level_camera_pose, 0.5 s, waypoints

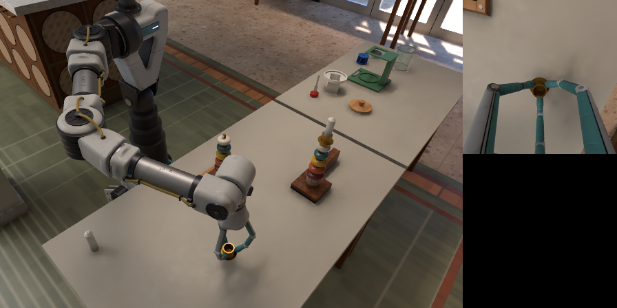R 31 804 481, 0 100 0, 48 0 -88, 27, tips 0 -19 199, 16 9 199, -18 11 199. Base. Camera 864, 3 68 73, 100 -5 0
R508701370500600500548500412027t500500500i500500500m500500500 B500500500

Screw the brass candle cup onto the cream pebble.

R506682394500600501579500439011t500515495i480489492m520488492
